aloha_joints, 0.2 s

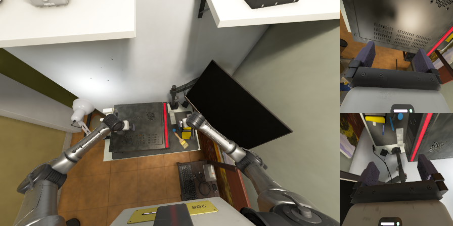R joints 13 27 -42 108 23 -84 38, 421 -143 378, 25 11 -96, -14 99 8, 94. L joints 26 46 -56 102 48 -79 -131, 423 270 368, 3 -3 -100, 5 -100 3, 94. Torso joints 746. Base. Camera 216 -6 1119, 36 -4 -93, -11 -99 0
[0.462, 0.806, -0.978, 1.773, 0.830, -1.374, -2.290, 1.00, 0.224, 0.465, -0.728, 1.885, 0.402, -1.466, 0.656, 1.00, 0.746, 0.000, 0.000, 0.000]

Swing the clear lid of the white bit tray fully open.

[0.462, 0.806, -0.979, 1.771, 0.829, -1.373, -2.290, 1.00, 0.198, 0.442, -0.716, 1.877, 0.353, -1.436, 0.370, 1.00, 0.746, 0.000, 0.000, 0.000]
